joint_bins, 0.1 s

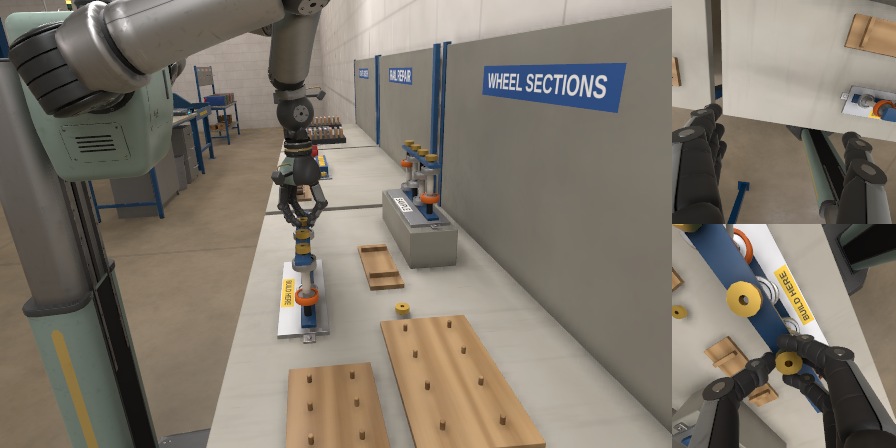R joints 110 12 -115 118 -63 8 47, 402 -24 173, 0 -1 -100, -84 54 -1, 23, tips 0 -16 144, 23 2 142, 0 25 148, -23 4 142. L joints 147 57 -140 126 -75 23 -121, 425 331 301, 0 0 -100, 0 -100 0, 126, tips 0 76 145, 23 -74 147, 0 -74 147, -23 -74 147. Torso joints 847. Base. Camera 333 -915 488, 15 93 -35, 98 -17 -5

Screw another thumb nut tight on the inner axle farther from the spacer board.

124 129 132 128 122 126 171 14 128 128 128 128 128 128 128 128 128 128 128 128 128 128 128 128 128 128 128 255 128 128 128 128 128 128 128 128 128 128 128 128 128 128 128 128
